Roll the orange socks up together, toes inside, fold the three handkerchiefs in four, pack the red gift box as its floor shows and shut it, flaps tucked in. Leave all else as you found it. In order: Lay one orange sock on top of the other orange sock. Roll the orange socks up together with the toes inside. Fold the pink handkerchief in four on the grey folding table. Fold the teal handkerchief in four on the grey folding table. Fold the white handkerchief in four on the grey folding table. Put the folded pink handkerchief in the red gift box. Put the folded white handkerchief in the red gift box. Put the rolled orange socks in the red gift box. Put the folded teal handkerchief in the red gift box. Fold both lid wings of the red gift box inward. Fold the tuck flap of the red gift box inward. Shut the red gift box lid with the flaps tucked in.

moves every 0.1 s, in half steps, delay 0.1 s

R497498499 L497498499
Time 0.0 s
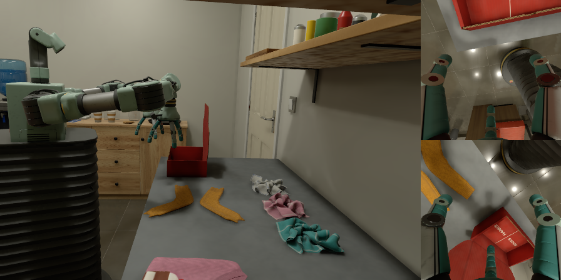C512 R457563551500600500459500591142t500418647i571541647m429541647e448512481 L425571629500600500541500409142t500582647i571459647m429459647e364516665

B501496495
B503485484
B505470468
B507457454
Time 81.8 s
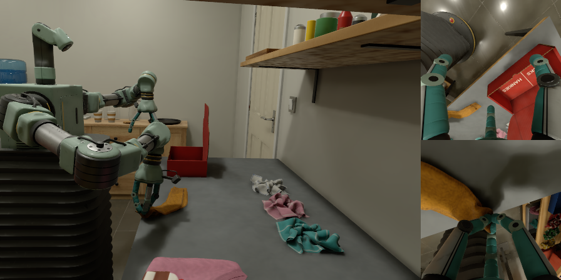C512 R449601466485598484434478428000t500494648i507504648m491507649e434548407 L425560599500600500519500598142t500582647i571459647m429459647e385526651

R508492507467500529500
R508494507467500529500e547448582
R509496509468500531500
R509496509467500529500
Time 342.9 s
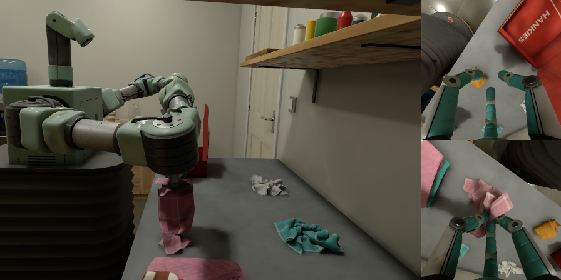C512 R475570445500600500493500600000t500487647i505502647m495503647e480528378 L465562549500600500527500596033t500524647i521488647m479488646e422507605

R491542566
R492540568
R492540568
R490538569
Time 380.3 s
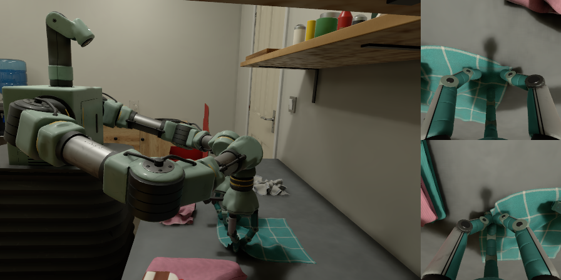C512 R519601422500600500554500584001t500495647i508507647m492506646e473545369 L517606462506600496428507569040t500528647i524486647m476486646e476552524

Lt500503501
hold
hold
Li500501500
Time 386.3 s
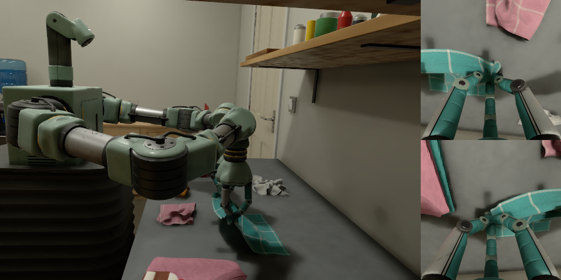C512 R515584427500600500556500583001t500495647i508507647m492506646e475536369 L512585468500600500428500569003t500507647i510496647m492494647e478537529

R496496502
hold
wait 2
R497490504 L497490504500502500500
R495482509 L494482507
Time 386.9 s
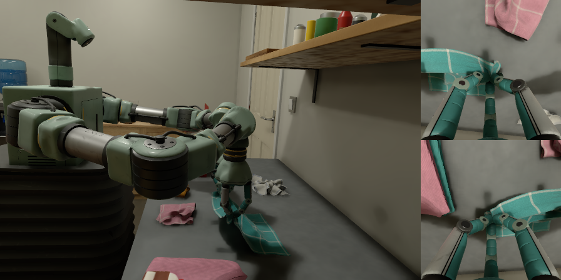C512 R515584427500600500556500583001t500495647i508507647m492506646e475535369 L512585468500600500428500569002t500507647i510496647m492494647e478536530

R493468512 L493468512
R489458519 L491458518500502500500
R486448522 L486446522500504500500
R483442526 L483442526
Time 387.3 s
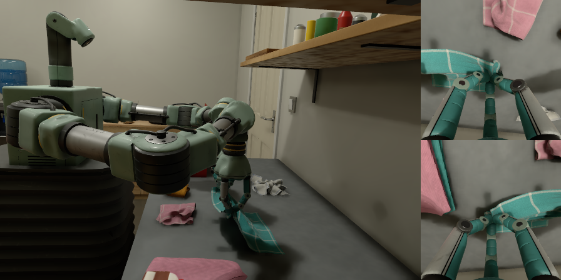C512 R514580429500600500556500583001t500495647i508507647m492506646e476533370 L511580470500600500429500570002t500507647i510496647m493494647e478534531

R481440526 L482438528500504500500
R480438527 L481438529500504500500
R478440528 L478438528
R476438529 L476438529501504502500
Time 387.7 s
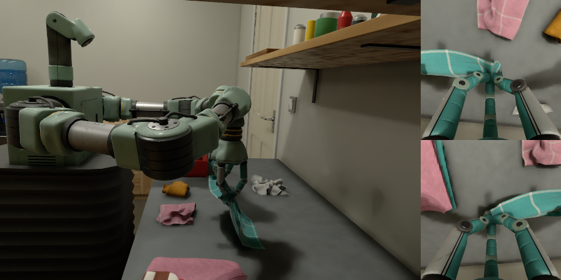C512 R511571432500600500556500583001t500495647i508507647m492506646e477528372 L509571474500600500430500572002t500507647i510496646m493494647e478528535

R475440527 L474438530501504502500
R473440528 L474438530500506500500
R471440527 L472440529
R467442529 L468442531500504500500
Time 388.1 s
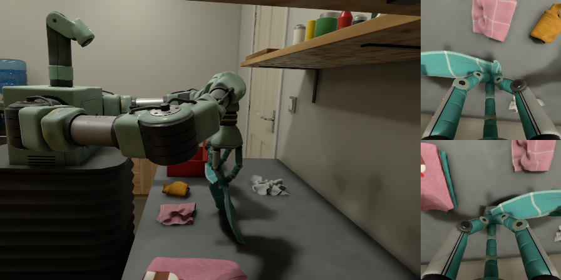C512 R508563436500600500556500583001t500495647i508507647m492506646e478522375 L506563478500600500431500573002t500507647i510496646m493494647e477521539

R463446530 L463448533
R458454533 L459454535
R455464532 L455464532500502500500
R455474530 L455472530
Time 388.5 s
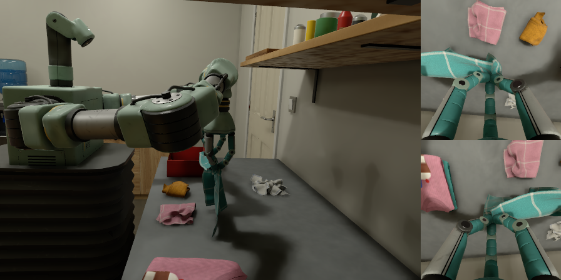C512 R503554441500600500556500583001t500495647i508507647m492506646e479517378 L500554483500600500433500574002t500507647i510496646m493494647e476516545

R458482524 L459482526
R467488520 L466488521
R477494513 L477494513
R487496506
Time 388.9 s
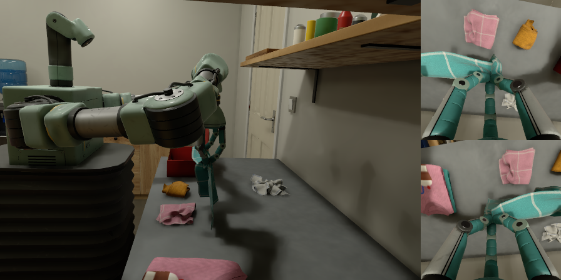C512 R497552445500600500556500583001t500495647i508507647m492506646e480516381 L494552487500600500433500574002t500507647i510496646m493494647e474515550

hold
L496498500
hold
hold
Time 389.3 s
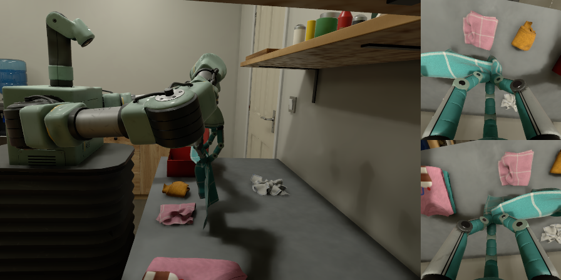C512 R496552445500600500556500583001t500495647i508507647m492506646e480516381 L493552487500600500433500574002t500507647i510496646m493494647e474515551

hold
hold
hold
hold
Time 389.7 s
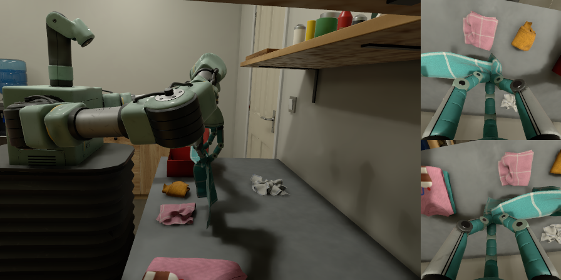C512 R496552445500600500556500583001t500495647i508507647m492506646e480516381 L493552487500600500433500574002t500507647i510496646m493494647e474515551

hold
hold
hold
hold
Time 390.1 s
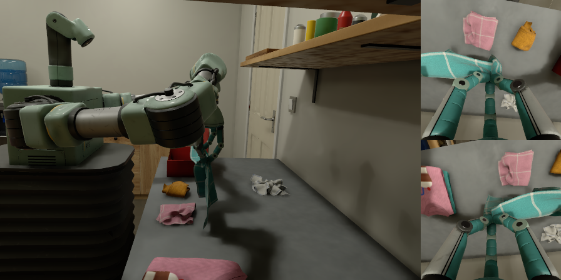C512 R496552445500600500556500583001t500495647i508507647m492506646e480516381 L493552487500600500433500574002t500507647i510496646m493494647e474515551

hold
hold
hold
hold
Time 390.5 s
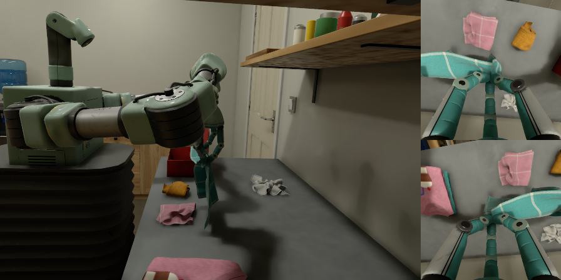C512 R496552445500600500556500583001t500495647i508507647m492506646e480516381 L493552487500600500433500575002t500507647i510496646m493494647e474515551

hold
hold
hold
hold
hold
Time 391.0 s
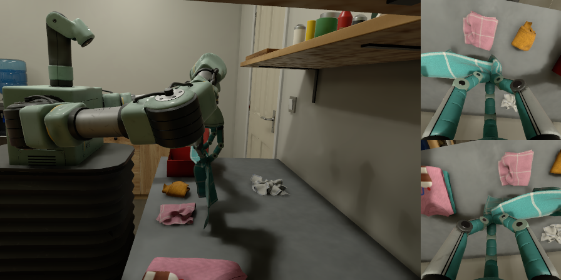C512 R496552445500600500556500583001t500495647i508507647m492506646e480516381 L493552487500600500433500575002t500507647i510496646m493494647e474515551

hold
hold
hold
hold
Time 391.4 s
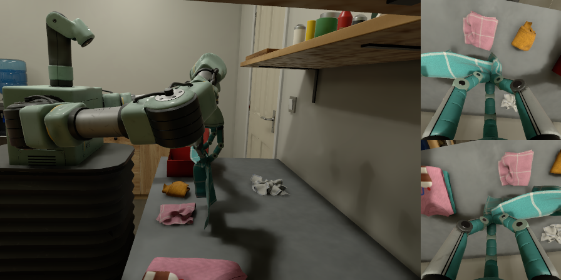C512 R496552445500600500556500583001t500495647i508507647m492506646e480516381 L493552487500600500433500575002t500507647i510496646m493494647e474515551

hold
hold
hold
hold
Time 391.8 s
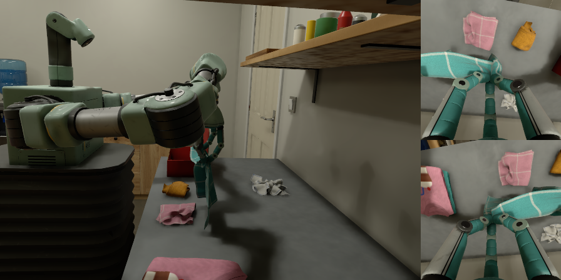C512 R496552445500600500556500583001t500495647i508507647m492506646e480516381 L493552487500600500433500575002t500507647i510496646m493494647e474515551

hold
hold
hold
hold
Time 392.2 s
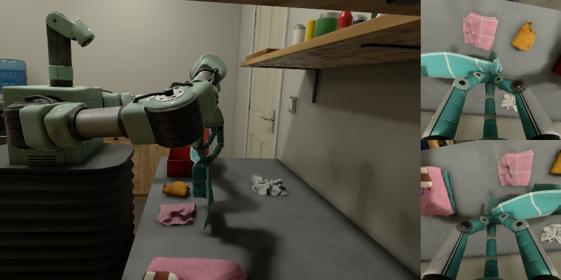C512 R496552445500600500556500583001t500495647i508507647m492506646e480516381 L493552487500600500433500575002t500507647i510496646m493494647e474515551

hold
hold
hold
hold
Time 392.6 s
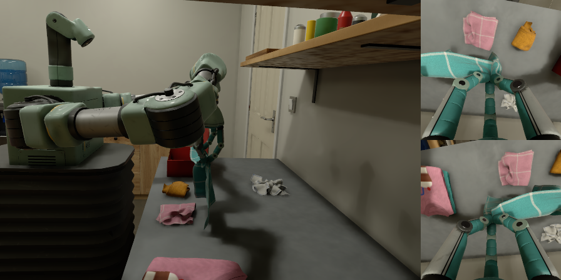C512 R496552445500600500556500583001t500495647i508507647m492506646e480516381 L493552487500600500433500575002t500507647i510496646m493494647e474515551

hold
hold
hold
R500504500 L501504502
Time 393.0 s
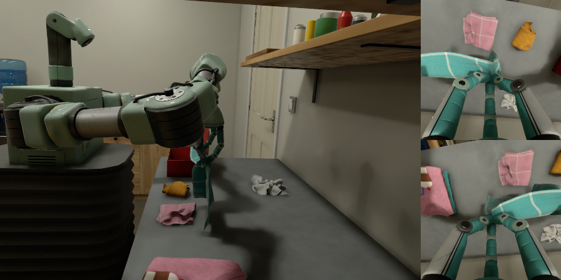C512 R496552445500600500556500583001t500495647i508507647m492506646e480516381 L493552487500600500433500575002t500507647i510496646m493494647e474515551

R504512500 L505512502
R513524500499502498500 L513522500
R522532499 L521530501
R530538499 L529538502
